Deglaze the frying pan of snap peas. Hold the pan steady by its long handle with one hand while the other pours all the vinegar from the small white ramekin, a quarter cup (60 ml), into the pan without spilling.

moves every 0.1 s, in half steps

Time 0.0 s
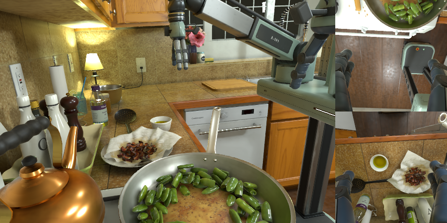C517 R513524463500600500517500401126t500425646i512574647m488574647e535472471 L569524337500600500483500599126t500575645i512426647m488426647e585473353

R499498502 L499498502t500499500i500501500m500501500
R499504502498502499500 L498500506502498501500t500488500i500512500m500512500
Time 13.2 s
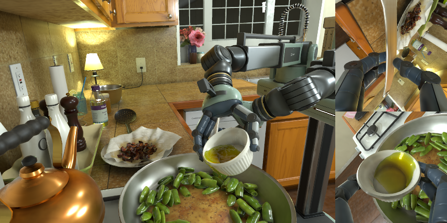C517 R531554345493563422420543542078t500449646i512547646m488542646e552516411 L536565399438554558433426497004t500511644i512491645m488488646e594530379

R499494496503516482500
R499494496503518482500 Lt500494498i500509496
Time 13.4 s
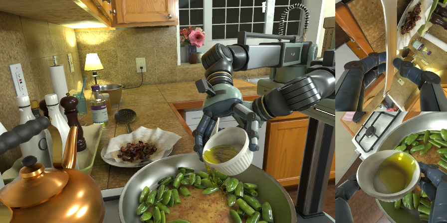C517 R530553345493564423424547546078t500449646i512547646m488542646e552516410 L536565399438554558433426497004t500511644i512491645m488488646e594530379

R499494496503518482500
R499494496503518484500
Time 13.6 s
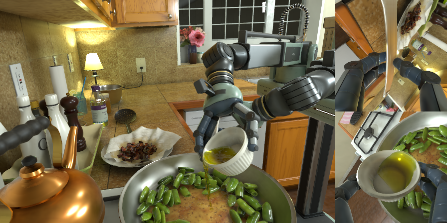C517 R530553344492565424429550550078t500449646i512547646m488542646e552515409 L536565399438554558433426497004t500512644i512491645m488488646e594530379

R499494496503516482500
R499496496503516482500 L499496502
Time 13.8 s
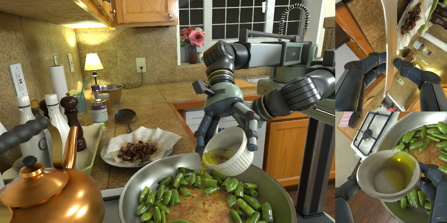C517 R530553344492566425434552554078t500449646i512547646m488542646e552514408 L536565399438554558433426497004t500512644i512491645m488488646e594530379

R499496496502516482500
R497496495501518484500
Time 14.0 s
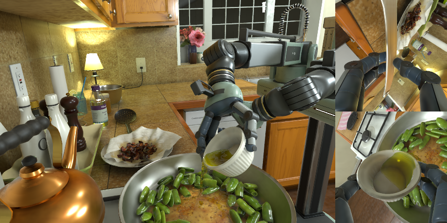C517 R530553343492567426439555557078t500449646i512547646m488542646e552514407 L536565399438554558433426497004t500512644i512491645m488488647e594530379

R497496495501518484500
R497496495501518484500
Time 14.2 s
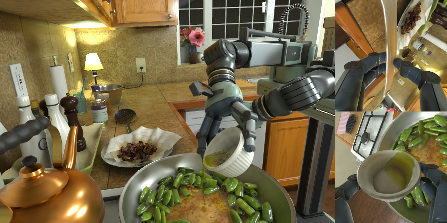C517 R530553343491568427445558560078t500449646i512547646m488542646e552513406 L536565399438554558433426497004t500512644i512491645m488488647e594530379

R497496495499518483500
R497494497500518481500
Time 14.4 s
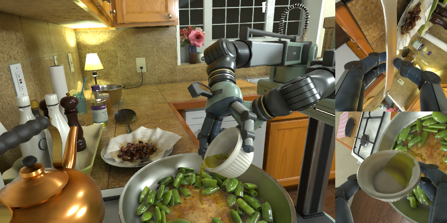C517 R530553342491568427451560563078t500449646i512547646m488542646e552513405 L536565399438554558433426497004t500512644i512491645m488488647e594530379

R495494496498518480500
R495496496498518480500
